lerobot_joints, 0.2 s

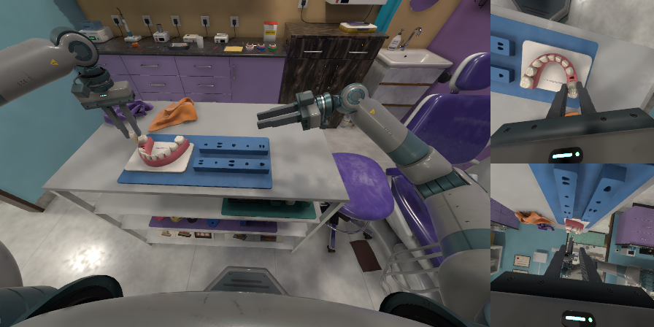R joints 57 42 -48 108 -65 55 138, 579 -27 191, 0 95 -31, -100 0 -1, 34. L joints 96 64 -85 102 -85 100 -119, 570 427 128, -1 0 -100, -37 93 1, 25. Torso joints 652. Base. Camera 132 4 512, 63 3 -77, 5 -100 0
{"right_j1.pos": 57.3, "right_j2.pos": 41.6, "right_j3.pos": -47.8, "right_j4.pos": 108.4, "right_j5.pos": -65.4, "right_j6.pos": 54.9, "right_j7.pos": 138.4, "right_grip.pos": 27, "left_j1.pos": 95.9, "left_j2.pos": 63.5, "left_j3.pos": -85.3, "left_j4.pos": 101.9, "left_j5.pos": -85.4, "left_j6.pos": 99.5, "left_j7.pos": -119.3, "left_grip.pos": 20, "t1.pos": 651.9, "forward.pos": 0.0, "left.pos": 0.0, "turn_left.pos": 0.0}

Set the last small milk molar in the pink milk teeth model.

{"right_j1.pos": 57.3, "right_j2.pos": 41.6, "right_j3.pos": -47.8, "right_j4.pos": 108.4, "right_j5.pos": -65.4, "right_j6.pos": 54.9, "right_j7.pos": 138.5, "right_grip.pos": 27, "left_j1.pos": 95.5, "left_j2.pos": 63.9, "left_j3.pos": -85.4, "left_j4.pos": 102.8, "left_j5.pos": -86.2, "left_j6.pos": 98.6, "left_j7.pos": -119.2, "left_grip.pos": 1, "t1.pos": 651.9, "forward.pos": 0.0, "left.pos": 0.0, "turn_left.pos": 0.0}
